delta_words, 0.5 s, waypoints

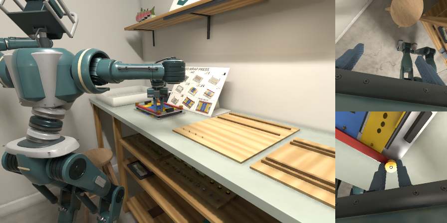R -58 273 991, 0 100 0, 99 0 -14, 23. L -761 92 1246, 0 100 0, 96 0 -29, 110. Base. Camera 327, -1 28 96, 100 3 0

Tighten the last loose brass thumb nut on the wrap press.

R right 0 cw 14 close 8 L right 0 B500500500
